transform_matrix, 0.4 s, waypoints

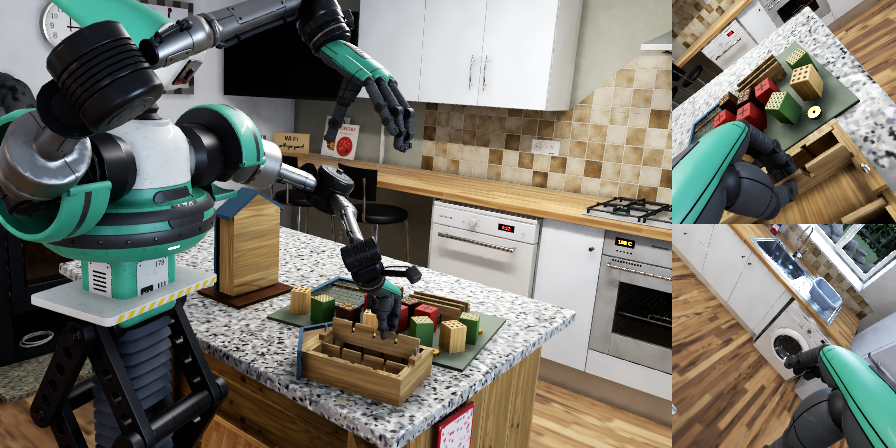R 431 7 526, 0 0 -100, 100 0 0, 96, tips 15 -12 123, 21 106 124, 4 106 125, -13 107 122, -28 104 102. L 357 327 96, 0 3 -100, -3 -100 -3, 1, tips 15 -39 124, 23 -55 125, 6 -55 125, -10 -43 56, -22 -42 51. Base. Camera 797 -815 608, -43 87 -23, 89 45 5
right matrix: 0.000 1.000 -0.003 0.431 1.000 0.000 -0.001 0.007 -0.001 -0.003 -1.000 0.526; gripper: 0.096; thumb: 0.015 -0.012 0.123; index: 0.021 0.106 0.124; middle: 0.004 0.106 0.125; ring: -0.013 0.107 0.122; little: -0.028 0.104 0.102
left matrix: 0.999 -0.034 0.001 0.357 -0.034 -0.999 0.030 0.327 0.000 -0.030 -1.000 0.096; gripper: 0.001; thumb: 0.015 -0.039 0.124; index: 0.023 -0.055 0.125; middle: 0.006 -0.055 0.125; ring: -0.010 -0.043 0.056; little: -0.022 -0.042 0.051
base: 0.000 0.000 0.000

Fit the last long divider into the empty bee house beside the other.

right matrix: 0.000 1.000 -0.002 0.431 1.000 0.000 0.000 0.007 0.000 -0.002 -1.000 0.526
left matrix: 0.999 -0.035 0.002 0.357 -0.035 -0.999 0.030 0.326 0.001 -0.030 -1.000 0.091; gripper: 0.000; thumb: 0.017 -0.053 0.119; index: 0.022 -0.046 0.122; middle: 0.005 -0.048 0.121; little: -0.021 -0.040 0.052
